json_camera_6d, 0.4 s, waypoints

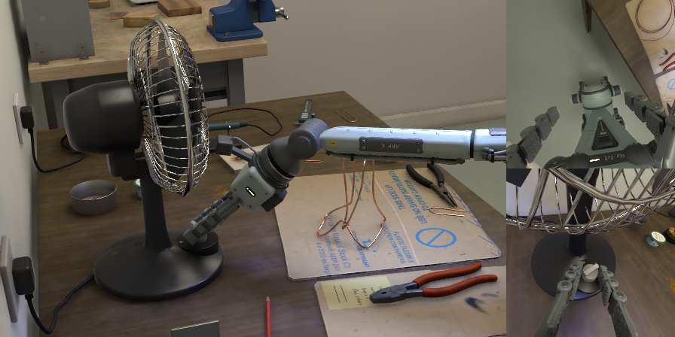R -85 94 1215, -68 56 47, 27 -40 88, 31. L 719 -128 903, 5 91 40, -99 -2 17, 116. Camera 1382, -5 -91 -40
{"right": {"position": [-0.085, 0.094, 1.215], "rotation": [-0.681, -0.721, -0.126, 0.266, -0.404, 0.875], "gripper": 0.031}, "left": {"position": [0.719, -0.128, 0.903], "rotation": [-0.161, 0.406, -0.900, -0.986, -0.023, 0.166], "gripper": 0.116}}

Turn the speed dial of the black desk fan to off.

{"right": {"position": [-0.085, 0.094, 1.215], "rotation": [-0.682, -0.721, -0.126, 0.263, -0.402, 0.877], "gripper": 0.000}, "left": {"position": [0.719, -0.128, 0.903], "rotation": [-0.161, 0.406, -0.900, -0.986, -0.023, 0.166], "gripper": 0.116}}
